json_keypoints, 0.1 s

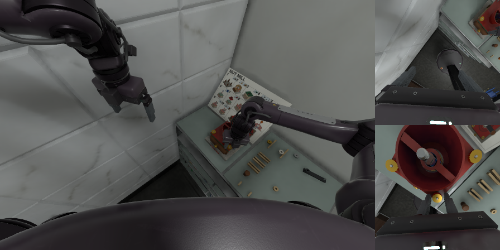R 418 -240 119, 0 0 -100, -19 -98 0, 33. L 394 148 440, 0 0 -100, -34 -94 0, 110. Base. Camera 128 -4 744, 57 -2 -82, -4 -100 0
{"right": {"points": [418.5, -239.5, 238.9, 423.1, -213.9, 118.8, 413.0, -266.0, 119.1]}, "left": {"points": [394.1, 147.9, 560.5, 371.5, 87.0, 440.5, 415.8, 209.2, 440.5]}, "base": [0.0, 0.0, 0.000]}

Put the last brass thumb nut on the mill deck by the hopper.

{"right": {"points": [418.6, -239.6, 245.1, 423.2, -214.1, 124.9, 413.1, -266.2, 125.2]}, "left": {"points": [394.1, 148.1, 560.4, 371.6, 87.2, 440.4, 415.8, 209.4, 440.5]}, "base": [-0.1, 0.0, 0.000]}
